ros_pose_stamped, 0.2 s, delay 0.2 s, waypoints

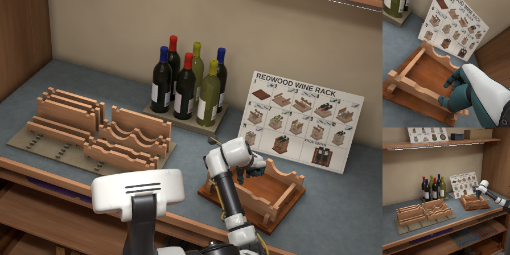R 503 -514 142, 2 -5 -100, 51 -86 5, 11, tips 15 28 124, 15 66 125, 6 43 74, -10 40 66, -21 39 59. Base. Camera -534 180 1262, 72 -33 -61, -35 -93 10
pose: {position: {x: 0.5034, y: -0.5140, z: 0.1419}, orientation: {x: 0.964, y: 0.265, z: 0.004, w: 0.027}}
gripper: {position: 0.0110}
thumb: {thumb_x: 0.0152, thumb_y: 0.0284, thumb_z: 0.1244}
index: {index_x: 0.0149, index_y: 0.0657, index_z: 0.1254}
middle: {middle_x: 0.0062, middle_y: 0.0432, middle_z: 0.0739}
ring: {ring_x: -0.0100, ring_y: 0.0401, ring_z: 0.0655}
little: {little_x: -0.0210, little_y: 0.0386, little_z: 0.0593}
base: {forward: 0.0000, left: 0.0000, turn_left: 0.000}

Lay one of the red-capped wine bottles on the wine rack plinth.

pose: {position: {x: 0.5035, y: -0.5138, z: 0.1416}, orientation: {x: 0.964, y: 0.264, z: 0.005, w: 0.028}}
gripper: {position: 0.0290}
thumb: {thumb_x: 0.0147, thumb_y: 0.0114, thumb_z: 0.1264}
index: {index_x: 0.0149, index_y: 0.0843, index_z: 0.1274}
middle: {middle_x: 0.0052, middle_y: 0.0492, middle_z: 0.0960}
ring: {ring_x: -0.0105, ring_y: 0.0411, ring_z: 0.0806}
little: {little_x: -0.0205, little_y: 0.0371, little_z: 0.0658}
base: {forward: 0.0000, left: 0.0001, turn_left: 0.000}
